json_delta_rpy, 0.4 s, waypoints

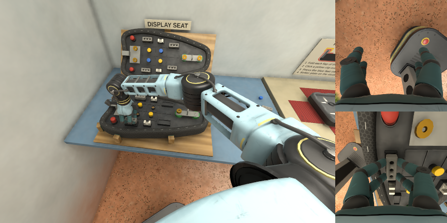R 570 -70 899, 0 -1 -100, 82 -58 1, 16, tips 19 -15 130, 19 17 131, -19 16 130, -19 -16 130. L 64 319 485, 0 0 -100, 48 -88 0, 112, tips 19 66 131, 19 -66 131, -19 -66 131, -19 66 131. Base. Head -29 50. Camera 120 -36 1452, 56 -31 -77, -48 -88 0

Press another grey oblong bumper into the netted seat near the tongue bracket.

{"right": {"position": {"x": 0.0, "y": 0.0, "z": -10.0}, "grip": 0.00, "thumb": {"thumb_x": 0.0, "thumb_y": 33.1, "thumb_z": -20.0}, "index": {"index_x": 0.0, "index_y": -49.9, "index_z": -47.0}, "middle": {"middle_x": 0.0, "middle_y": -48.0, "middle_z": -44.0}, "ring": {"ring_x": 0.0, "ring_y": 46.0, "ring_z": -39.0}}, "left": {"position": {"x": -0.2, "y": -0.8, "z": 0.6}, "rotation": {"roll": 0.0, "pitch": -0.1, "yaw": -0.8}}, "base": {"forward": 0.5, "left": -0.2, "turn_left": 0.0}}
